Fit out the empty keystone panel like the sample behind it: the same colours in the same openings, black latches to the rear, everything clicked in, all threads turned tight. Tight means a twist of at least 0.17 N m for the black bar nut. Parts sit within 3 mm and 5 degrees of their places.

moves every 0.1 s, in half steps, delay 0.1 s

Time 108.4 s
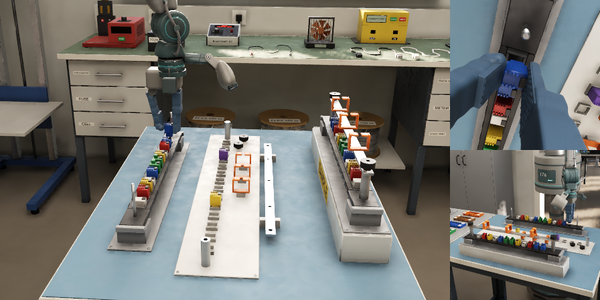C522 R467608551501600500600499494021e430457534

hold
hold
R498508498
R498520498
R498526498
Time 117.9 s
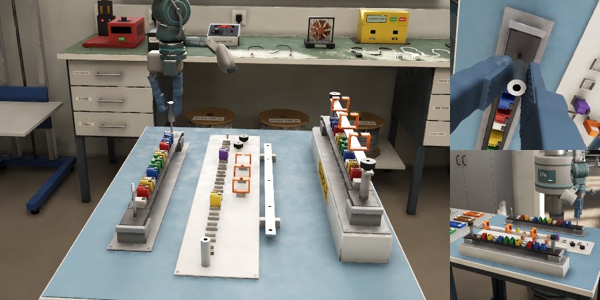C522 R466603562500600500600500494015e426455540

R498538498
R498524498
R498512498
R498508498
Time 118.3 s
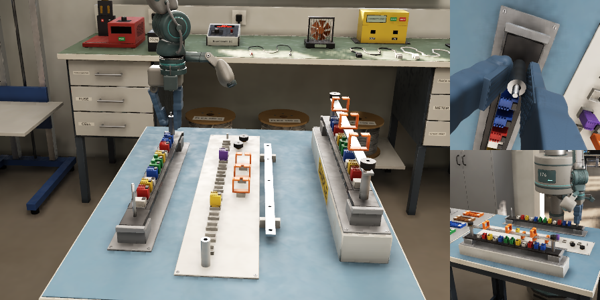C522 R466609562501600500600499494015e427460541

hold
hold
hold
R496496500500500500515
hold
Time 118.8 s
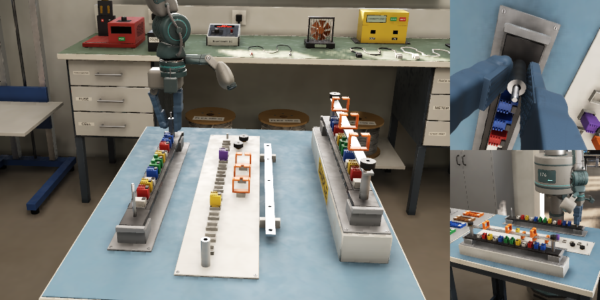C522 R466610562501600500600499494015e427461541

hold
hold
hold
hold
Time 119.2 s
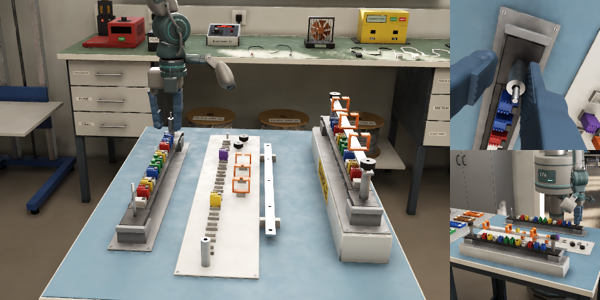C522 R466610563501600500600499494030e427461541

R500496498
R502490498
R500468498
R498446494500498500500
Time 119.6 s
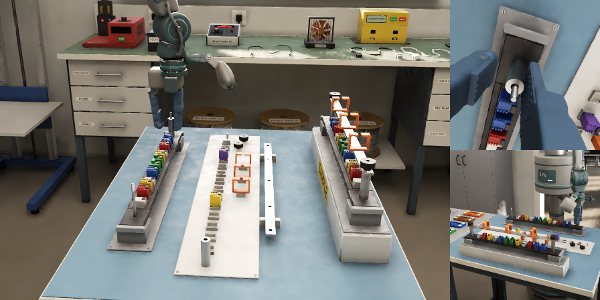C522 R467609563501600500600499494030e427459540

R500430472500492500500
R507426446500484500500
R511438424500474500500
R514460410500464500500
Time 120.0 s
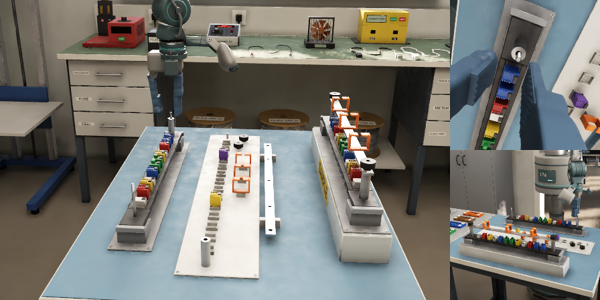C522 R468595555501600500600499503030e425446532

R513478407500456500500
R514488407500450500500
R511494410500444500500
R512496411500438500500
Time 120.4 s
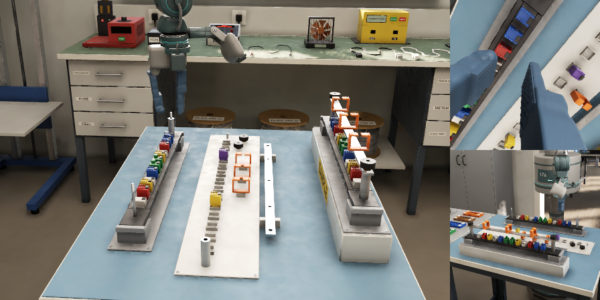C522 R472591535501600501593499536030e428442519

R512496414498436499500
R513496417498434499500
R511498417499432502500
R511498418500430500500
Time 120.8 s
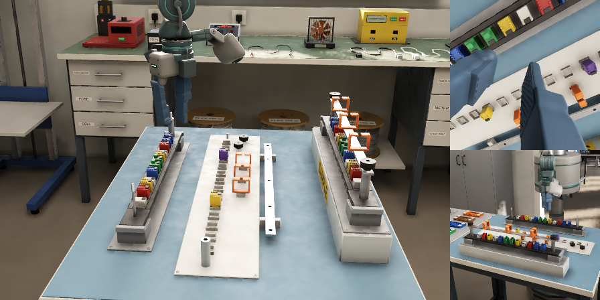C522 R475591517501600500566499575030e431442507

R510498419500428500500
R511496420500428500500
R511498422500428500500
R510498421500428500500
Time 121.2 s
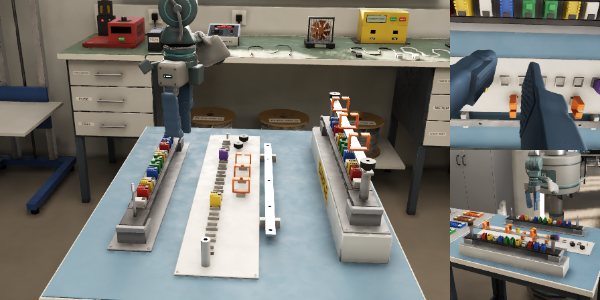C522 R478591500501600501519499598030e432443496

R512498420498428500500
R513496420498428500500
R511498421500428500500
R510498420500428500500
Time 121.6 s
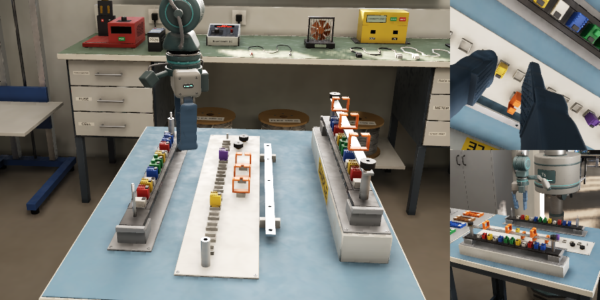C522 R481591483500600500466500594030e432444485

R512498418500430500500
R512498418498432499500
R513498416498436499500
R512498415500438500500
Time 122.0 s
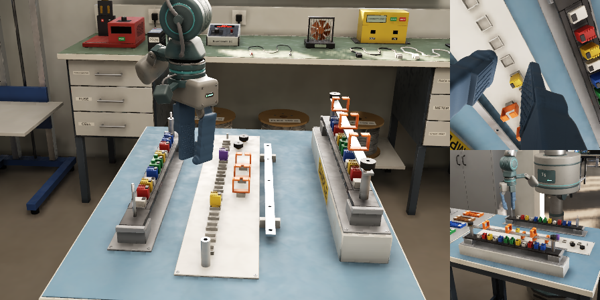C522 R484591466501600501424500565030e432447474

R513500412500440500500
R513504410499444498500
R515516409497452499500
R513534413497458499500
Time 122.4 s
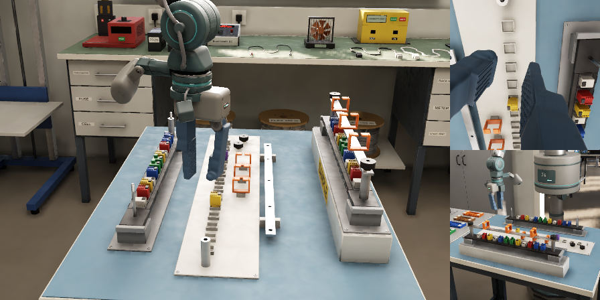C522 R488593444500600501403500524030e431454462

R510552432498468500500
R506564452498478498500
R503560475498488498500
R499544492
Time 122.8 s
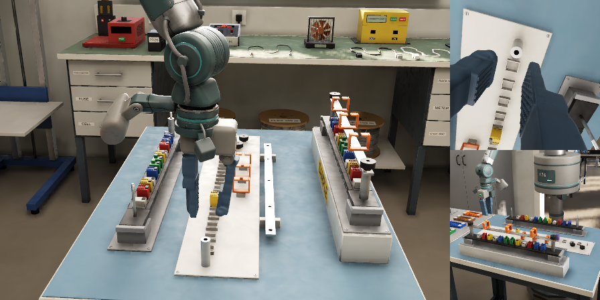C522 R490604433500600501400500506030e433467455

R498522502
hold
hold
hold
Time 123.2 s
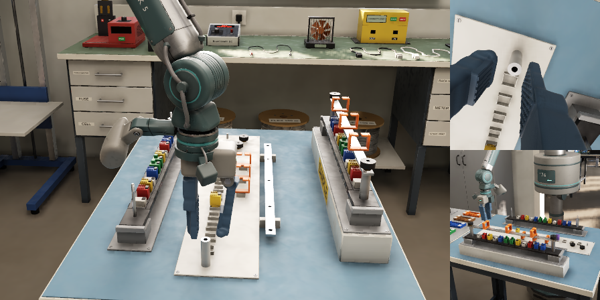C522 R490609433500600500400500506030e433470455

hold
hold
hold
R500496504
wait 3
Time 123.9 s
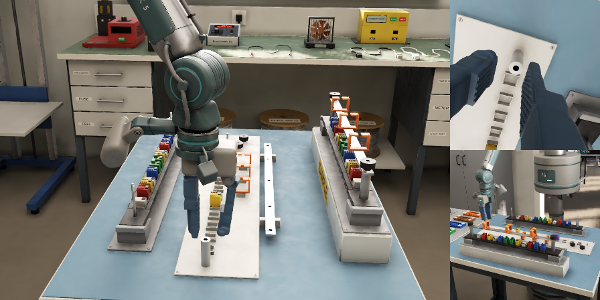C522 R490608433500600500400500506030e434470455

R498522504
R498544504
R498546504
R500530502
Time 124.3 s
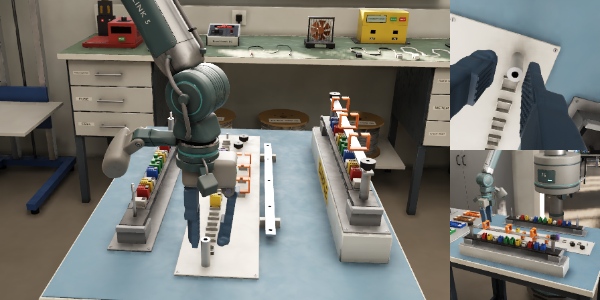C522 R491616433500600500400500506030e435477455

R500516502
R500508502
R500502502500498500500
hold
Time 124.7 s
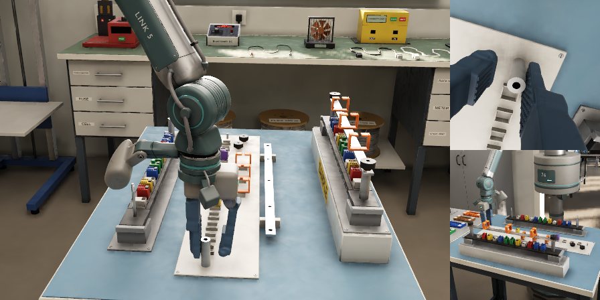C522 R491619433500600500400500505030e435480455

hold
R498496502500500500470
hold
hold
hold
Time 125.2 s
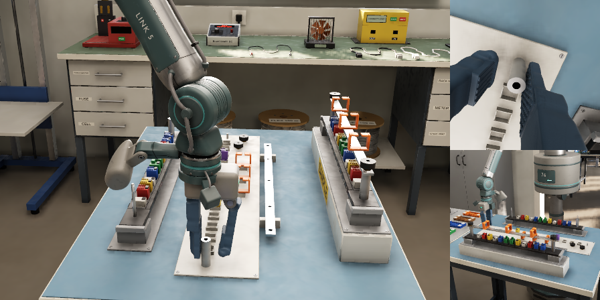C522 R491618433500600500400500505015e435480455

hold
hold
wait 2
R498472502
R496444502
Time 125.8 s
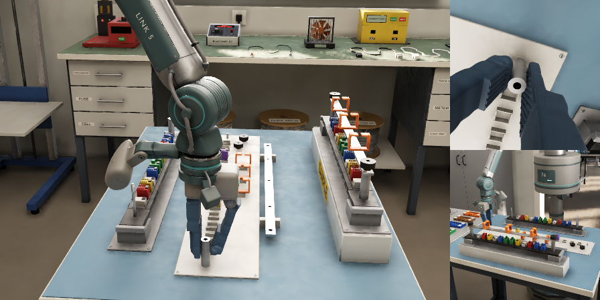C522 R491618433500600500400500505015e435478455

R492416506
R483402513
R473396521
R457404530
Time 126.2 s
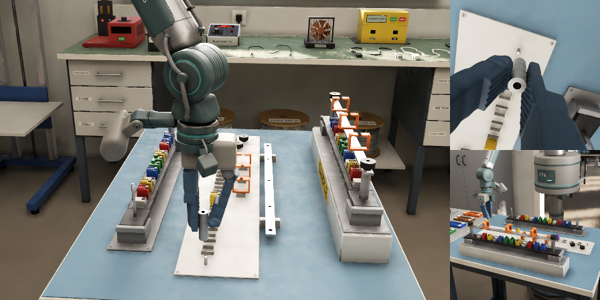C522 R489600435501600500400501505015e431459457

R440424543
R426444554
R417468560500502502500
R413488564
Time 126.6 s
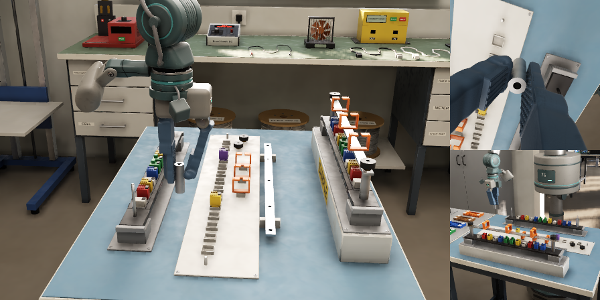C522 R474586446501600500400501506015e425440463

R415502561
R425510552
R448518537
R469524524
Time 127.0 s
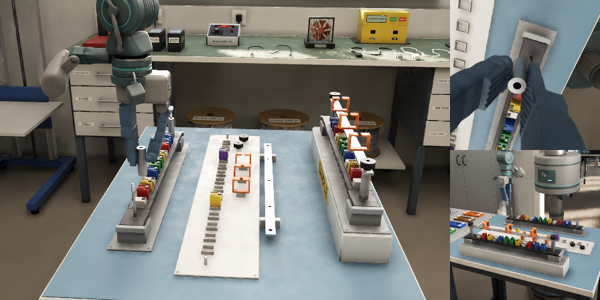C522 R460587456501600500400501506015e424435467

R485516511
hold
hold
hold
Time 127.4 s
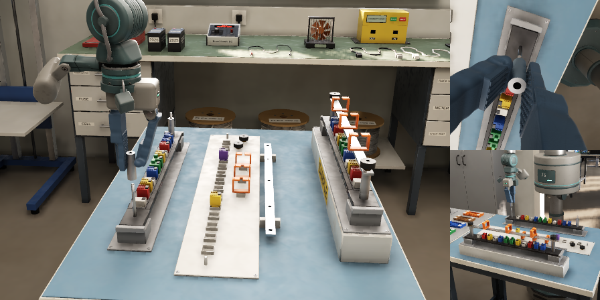C522 R457590458500600500400500506015e425437467

hold
hold
R498498500
R498500498
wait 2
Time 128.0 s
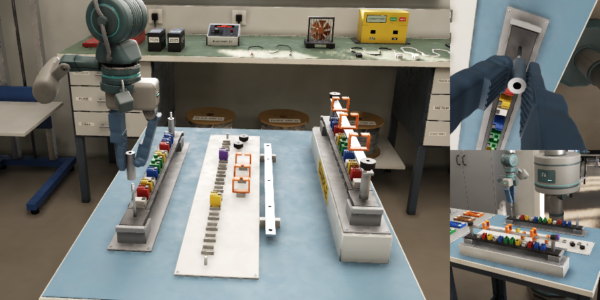C522 R457591457500600500400500506015e425437467

R498496502
hold
R498500502
R500506502
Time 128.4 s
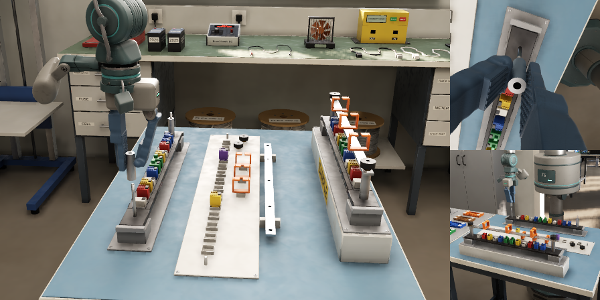C522 R457591457500600500400500506015e425437467

R500512502
R498512502
R498512502
R498510502
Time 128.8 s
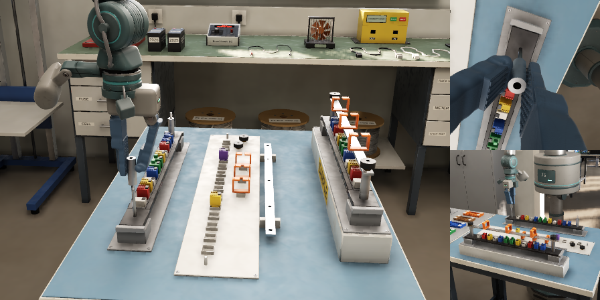C522 R457594458500600500400500506015e426440467

R498506500
R498500500
hold
hold
R498520502
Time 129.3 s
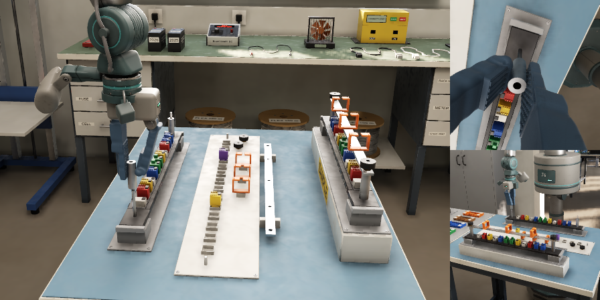C522 R457595458500600500400500506015e427440467

R498542502
R498554500
R498550500
R498538500
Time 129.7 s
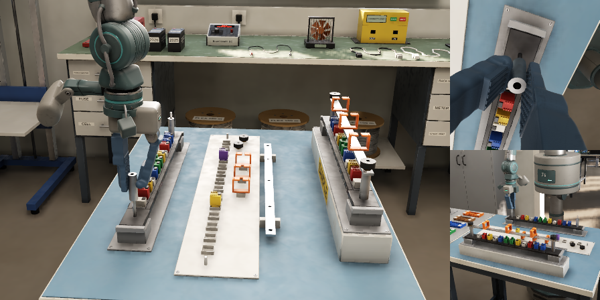C522 R457604458500600500400500506015e431450465

R498524502
R498514502
R498508500
hold
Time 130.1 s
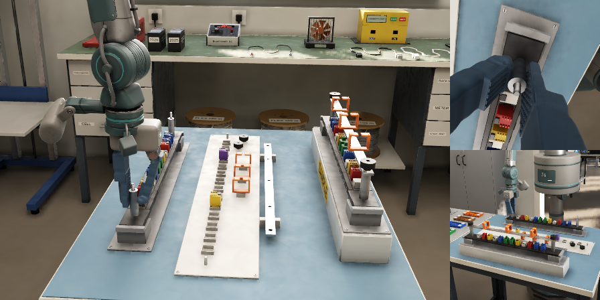C522 R457609458500600500400500506015e432453465

hold
hold
R498498502500500500515
hold
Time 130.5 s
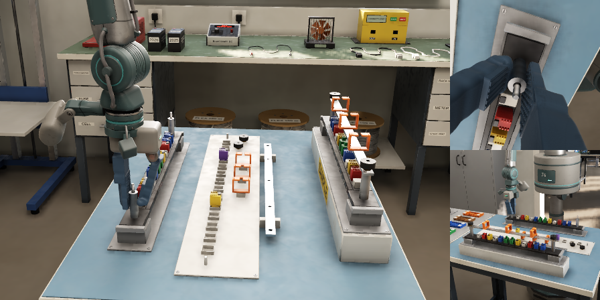C522 R457610458500600500400500506016e432454465

hold
hold
hold
hold
R496496500
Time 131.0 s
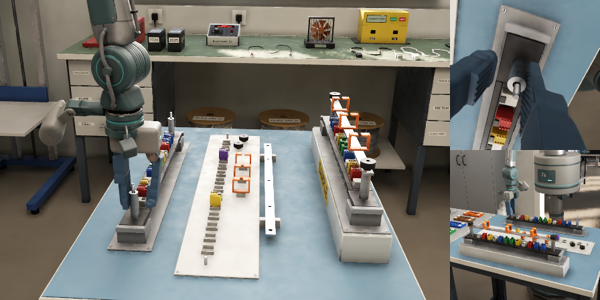C522 R457610458500600500400500506030e432454465

R496490500
R496468500
R498442502
R502414504
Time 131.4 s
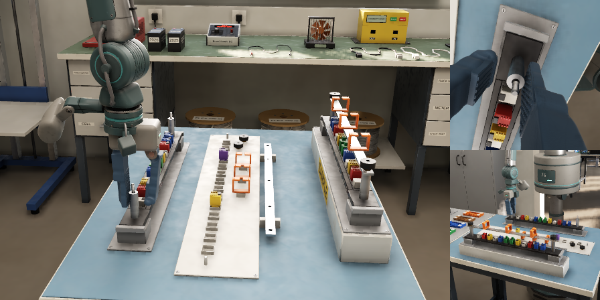C522 R457605458500600500400500506030e430448465

R511404511
R540422534
R571452556
R588476567
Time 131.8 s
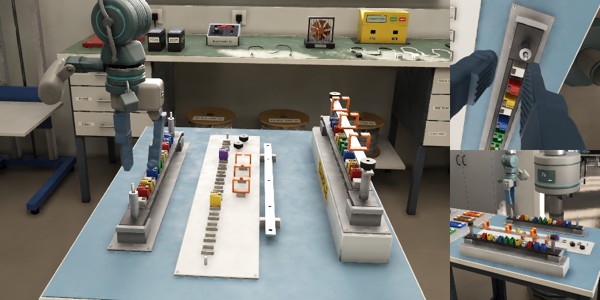C522 R463589462500600500400500506030e426437473

R590488571
R589492570
R587496568
R587498568
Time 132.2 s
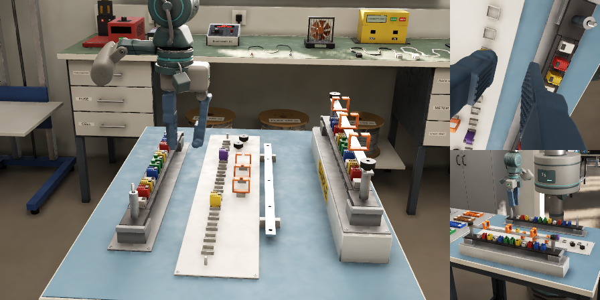C522 R482586477499600500400499506030e432443484

R589500568
R589498568
R589502566
R584516565
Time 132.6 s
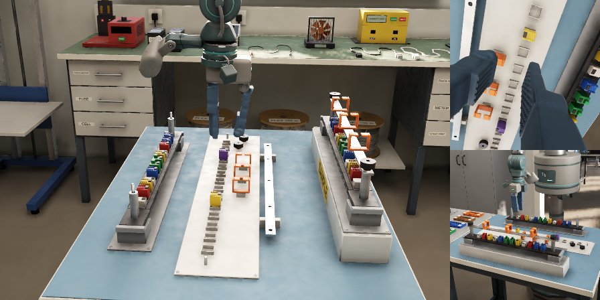C522 R502586492499600500400499506030e437454493

R580534561
R566560550
R551582537
R532592524
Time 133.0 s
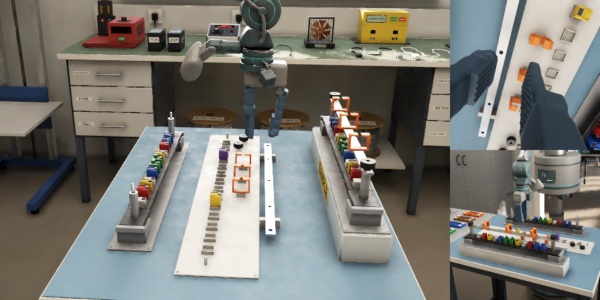C522 R518596504499600500400499506030e442477500

R517590513502500496500
R504574504
R498552498
R498526496
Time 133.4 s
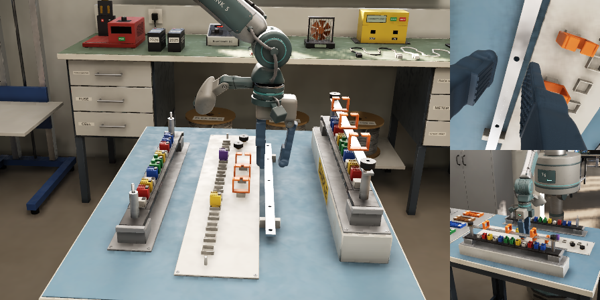C522 R522614508500600500400500506030e443496501

hold
hold
hold
hold
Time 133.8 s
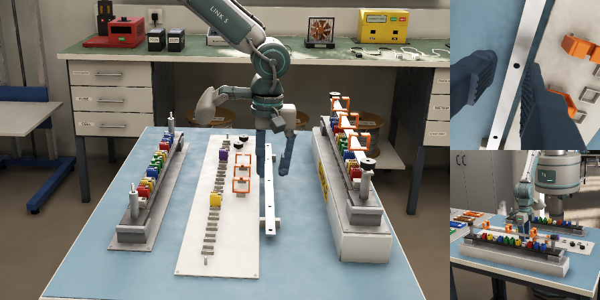C522 R522616507500600500400500506030e443497501

hold
R494496496
hold
R496496496
hold
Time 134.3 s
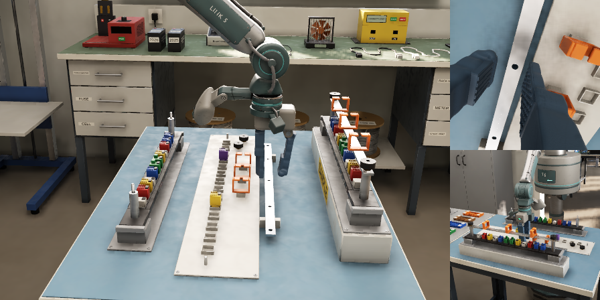C522 R521616507500600500400500506030e443497500

hold
R496510498
R496524498
R496532498
R498524498
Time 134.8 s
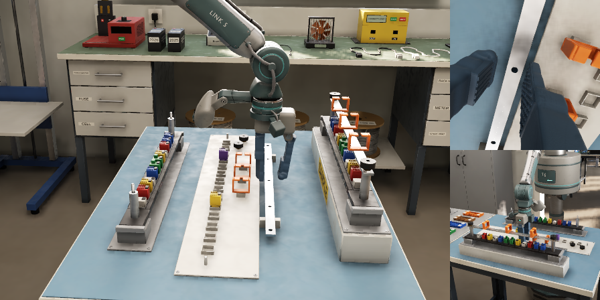C522 R522620507500600500400500506030e442503500

R498516498
R500506498
hold
hold
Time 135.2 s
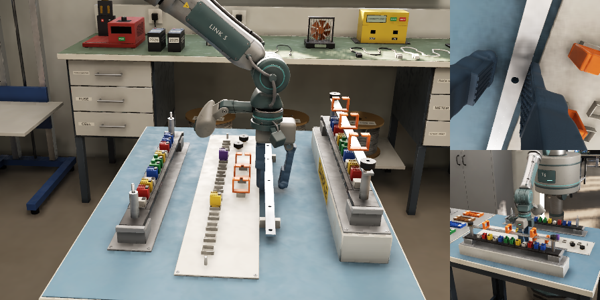C522 R522623507500600500400500506030e441507500

hold
R496496500500500500470
hold
hold
